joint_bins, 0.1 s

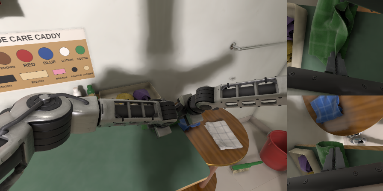R joints 95 52 -122 101 58 -41 -31, 530 -250 816, 49 8 -87, -85 -14 -50, 4. L joints 80 -14 -110 62 57 -67 11, 509 -130 799, 51 0 -86, -85 -19 -50, 4. Torso joints 377. Base. Head -10 37. Camera 125 -15 1264, 79 -14 -60, -17 -98 0

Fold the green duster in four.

128 126 129 127 129 128 128 14 128 129 128 128 128 128 127 13 128 128 128 128 128 128
